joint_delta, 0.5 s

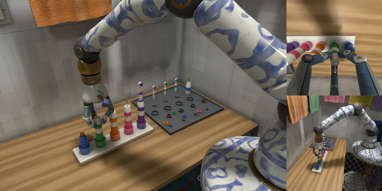R joints -34 45 -7 80 6 56 -35, 537 274 126, -1 1 -100, 50 87 0, 22, tips 0 -18 145, 17 10 146, -16 10 146. Torso joints 578. Base. Camera -53 477 567, 72 -48 -50, -56 -83 -2

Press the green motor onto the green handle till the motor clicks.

R500481499491496530503518t500490501i506504500m493504500 B500500500
